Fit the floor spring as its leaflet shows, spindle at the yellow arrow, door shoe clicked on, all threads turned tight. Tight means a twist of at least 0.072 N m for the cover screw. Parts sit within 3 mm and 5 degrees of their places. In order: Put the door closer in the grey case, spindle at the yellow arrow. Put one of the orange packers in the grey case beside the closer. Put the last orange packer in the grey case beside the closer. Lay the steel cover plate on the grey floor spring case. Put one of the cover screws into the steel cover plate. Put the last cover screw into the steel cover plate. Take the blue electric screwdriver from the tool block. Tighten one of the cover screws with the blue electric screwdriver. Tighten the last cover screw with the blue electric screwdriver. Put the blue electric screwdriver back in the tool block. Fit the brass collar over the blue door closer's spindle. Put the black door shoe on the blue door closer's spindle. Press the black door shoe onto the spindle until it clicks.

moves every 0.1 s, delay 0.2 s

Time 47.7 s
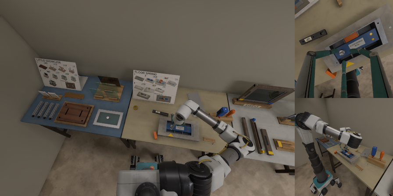C560 R551763338498600507542507410046t500470699i525515700m475515700e626692283

R468498485502461498500
R468498485502461498500
R467499484502461497500
R466499484503461497500
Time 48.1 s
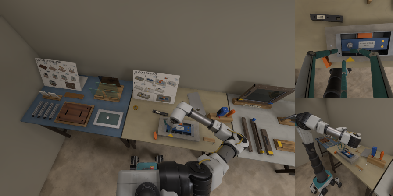C560 R539762333497600508581507442046t500470699i525515700m475515700e622695289

R464500484502461497500
R463501483502462497500
R463501483502465497500
R464501483501469497500
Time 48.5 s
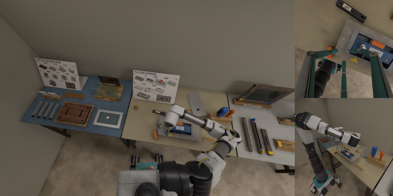C560 R528762328496599509598505483046t500470699i525515700m475515700e615698296

R469501485501476498500
R476501488501483499500
R485501492500490499500
hold
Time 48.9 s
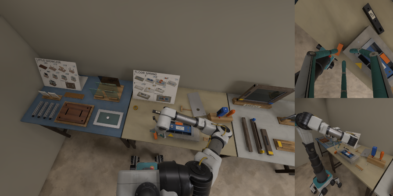C560 R518763323496599510599502514046t500470699i525515700m475515700e607702303

R497499499500499500500
hold
R499499499
hold
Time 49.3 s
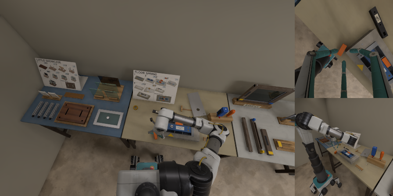C560 R516763322496599509598502518046t500470699i525515700m475515700e606702304

hold
R498511502498500499500
R498524504495501498500
R497534506493501497500
R497536505492501497500
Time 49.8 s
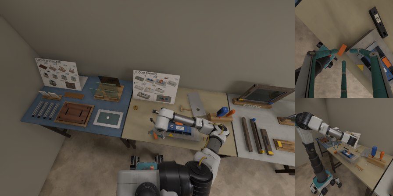C560 R516764323496599509598502518046t500470699i525515700m475515700e606703304

R498531504
R499525501497500498500
R499517500
R499511499
